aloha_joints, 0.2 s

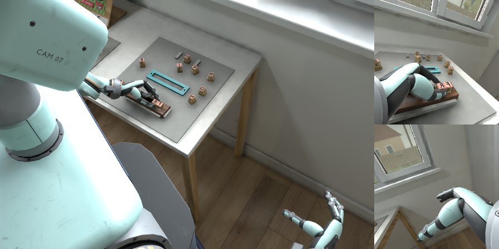R joints -10 55 -16 124 60 -16 63, 388 -210 164, 24 87 -43, 97 -24 6, 81, tips 13 -10 103, 18 89 104, 3 90 105. L joints -30 55 -15 108 -8 10 109, 291 322 33, 33 -77 -55, -92 -39 0, 7, tips 13 -25 105, 13 -52 106, 6 -38 53. Torso joints 288. Base. Camera 85 -278 832, 26 49 -84, 84 -55 -6
[-0.517, 0.966, -0.261, 1.888, -0.137, 0.181, 1.899, 0.09, 0.013, -0.025, 0.105, 0.013, -0.052, 0.106, 0.006, -0.038, 0.053, -0.174, 0.956, -0.272, 2.159, 1.053, -0.288, 1.108, 1.00, 0.013, -0.010, 0.103, 0.018, 0.089, 0.104, 0.003, 0.090, 0.105, 0.288, 0.000, 0.000, 0.000]

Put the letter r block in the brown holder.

[-0.517, 0.968, -0.261, 1.890, -0.135, 0.178, 1.900, 0.14, 0.013, -0.022, 0.105, 0.013, -0.055, 0.106, 0.006, -0.037, 0.053, -0.174, 0.956, -0.272, 2.159, 1.053, -0.288, 1.108, 1.00, 0.013, -0.010, 0.103, 0.018, 0.089, 0.104, 0.003, 0.090, 0.105, 0.288, 0.000, 0.000, 0.000]
